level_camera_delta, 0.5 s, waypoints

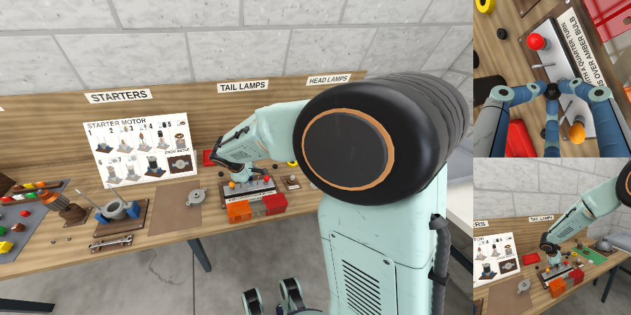R 54 528 422, 35 88 32, -65 47 -59, 18, tips 0 -17 145, 15 9 145, -15 9 146. Base. Camera 615, 0 69 72, 100 0 0

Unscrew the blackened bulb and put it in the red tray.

R483438519504505510485t500519490i477487485m524487484 B500500500
